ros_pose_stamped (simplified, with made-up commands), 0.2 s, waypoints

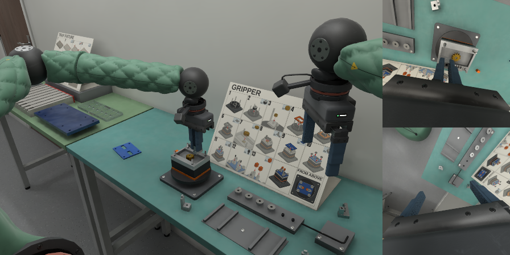R 571 -353 1153, 0 0 -100, 87 50 0, 110. L 729 12 993, 0 0 -100, 26 97 0, 11. Camera 6 -388 1487, 77 44 -46, 47 -88 -5
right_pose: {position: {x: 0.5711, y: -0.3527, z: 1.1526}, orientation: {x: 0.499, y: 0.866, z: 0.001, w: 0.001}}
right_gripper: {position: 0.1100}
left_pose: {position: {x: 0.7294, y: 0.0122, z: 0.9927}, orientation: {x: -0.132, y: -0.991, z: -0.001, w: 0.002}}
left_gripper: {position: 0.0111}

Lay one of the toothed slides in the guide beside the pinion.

right_pose: {position: {x: 0.5713, y: -0.3526, z: 1.1526}, orientation: {x: 0.499, y: 0.866, z: 0.001, w: 0.001}}
left_pose: {position: {x: 0.7292, y: 0.0131, z: 0.9858}, orientation: {x: -0.132, y: -0.991, z: -0.001, w: 0.002}}
left_gripper: {position: 0.0000}
